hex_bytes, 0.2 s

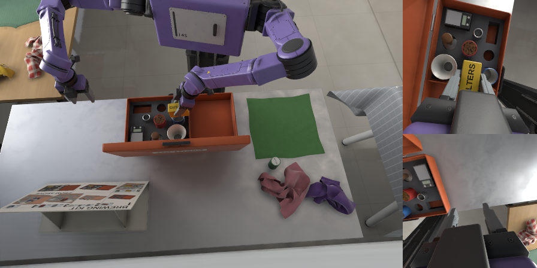R -464 899 544, 0 100 0, -100 0 -7, 59. L -105 971 541, -41 91 -3, -6 0 100, 44. Base. Camera 1111, -1 92 40, 100 1 0

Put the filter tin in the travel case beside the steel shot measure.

8008008008008008005DF96F8D98A78008008008F4800800800
